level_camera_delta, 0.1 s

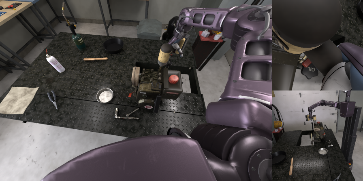R 223 413 473, 40 86 -33, -70 52 50, 39, tips 13 -9 103, 12 64 102, 4 22 63, -8 22 63, -15 27 69. Base. Head -12 60. Camera 808, 0 87 49, 100 0 0

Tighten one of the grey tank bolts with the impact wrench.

R498481498501499499499t500500500i500500500m500500494r499501492l505501496 B500500500
